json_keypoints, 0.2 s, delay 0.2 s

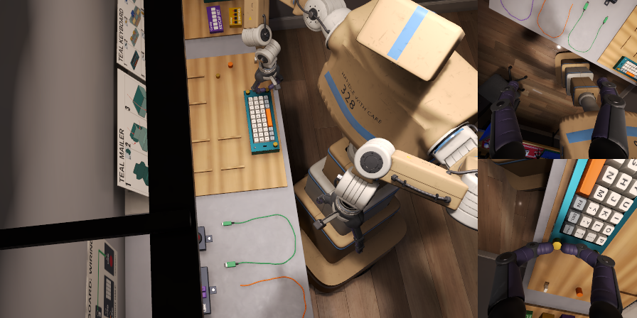R 113 -419 48, -1 -1 -100, 98 -18 -1, 10, tips 0 -14 130, 0 13 131. L 353 207 472, 0 0 -100, 0 -100 0, 126, tips 0 75 146, 0 -74 147. Base. Camera 721 395 1633, -21 -37 -91, -83 56 -3
{"right": {"points": [114.2, -418.2, 168.3, 98.4, -416.2, 48.5, 127.7, -421.7, 48.2], "thumb": [0.0, -13.8, 130.1], "index": [0.0, 12.6, 130.7]}, "left": {"points": [353.0, 206.9, 592.3, 352.8, 133.9, 472.3, 352.7, 280.0, 472.4], "thumb": [0.0, 74.6, 146.0], "index": [0.0, -74.0, 146.6]}, "base": [0.0, 0.0, 0.000]}

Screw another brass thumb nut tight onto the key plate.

{"right": {"points": [114.2, -418.1, 167.6, 96.5, -415.7, 47.8, 129.7, -422.0, 47.5], "thumb": [0.0, -17.4, 130.2], "index": [0.0, 16.0, 130.7]}, "left": {"points": [352.8, 207.1, 592.3, 352.7, 134.0, 472.4, 352.7, 280.1, 472.3]}, "base": [0.2, 0.2, 0.000]}
